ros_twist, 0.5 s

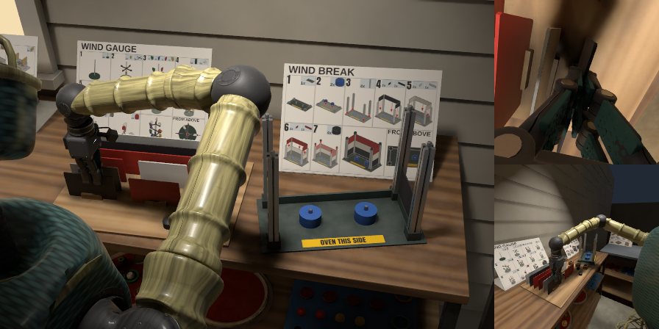R 571 330 83, 0 0 -100, -96 -27 0, 2. Base. Camera -322 -611 1040, 70 38 -61, 45 -89 -3

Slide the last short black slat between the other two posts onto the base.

twist: {linear: {x: 0.007, y: -0.033, z: 0.140}, angular: {x: 0.00, y: 0.00, z: -0.13}}
gripper: {position: 0.000}
cmd_vel: {linear: {x: 0.000, y: 0.000}, angular: {z: 0.000}}
